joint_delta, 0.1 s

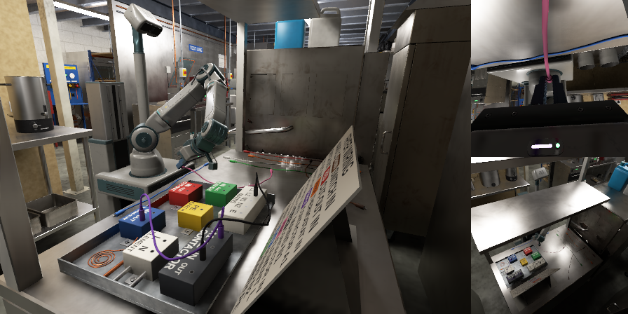R joints -37 47 -71 120 -161 -92 137, 304 -81 59, -74 16 -65, -19 -98 -3, 10. Torso joints 438. Base. Camera 865 -839 356, -39 88 -28, 91 41 1

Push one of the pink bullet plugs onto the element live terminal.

R515496404512493536396490 T499 B500500500
